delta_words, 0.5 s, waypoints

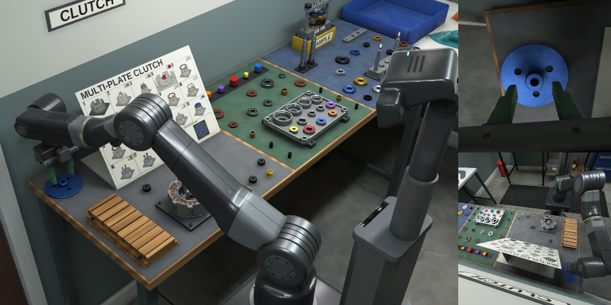R -455 1036 1196, 0 100 0, 68 0 73, 46. Base. Camera 1945, 1 62 79, 100 -2 0

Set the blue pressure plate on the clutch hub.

R down 24 tipaway 0 B500500500
